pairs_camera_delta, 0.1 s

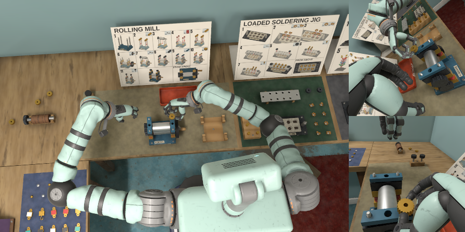R -11 9 1291, -29 79 54, -89 -44 16, 9, tips 12 24 90, 14 55 93, 5 36 55. L -180 8 1212, 0 32 95, -91 40 -13, 34, tips 13 -16 105, 18 -63 105, 3 -63 106. Base. Camera 1364, 1 -32 -95

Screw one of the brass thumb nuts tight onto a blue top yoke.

R: position x=-1 y=-1 z=+2 rotation rx=+0.4 ry=+2.4 rz=+8.4 grip=-9 thumb thumb_x=+5 thumb_y=+21 thumb_z=-11 index index_x=+5 index_y=-23 index_z=-17 middle middle_x=+0 middle_y=+0 middle_z=-2 | L: position x=-1 y=+0 z=+0 grip=+1 thumb thumb_x=+0 thumb_y=+0 thumb_z=+0 index index_x=+0 index_y=+0 index_z=+0 middle middle_x=+0 middle_y=+0 middle_z=+0 | base forward=+0 left=+0 turn_left=+0.0
